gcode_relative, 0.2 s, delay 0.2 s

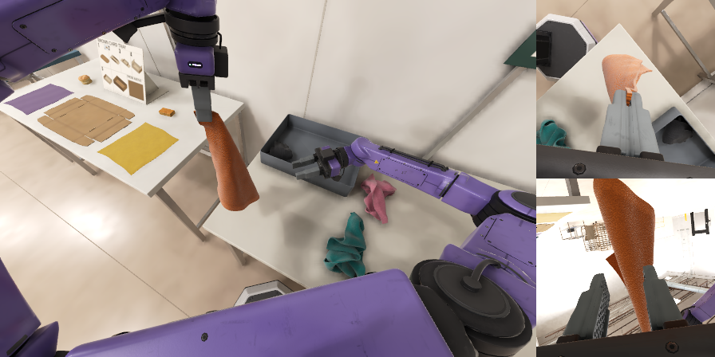R 463 -183 1023, 1 98 -21, -100 1 0, 36. L 454 47 1274, 0 17 -98, 100 -2 0, 3. Base. Head -11 54. Camera 121 -15 1490, 57 -12 -81, -20 -98 0

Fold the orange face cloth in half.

T2 G91 G1 X0.3 Y0.4 Z-1.0 A-0.6 B0.0 C-4.8 S0.9
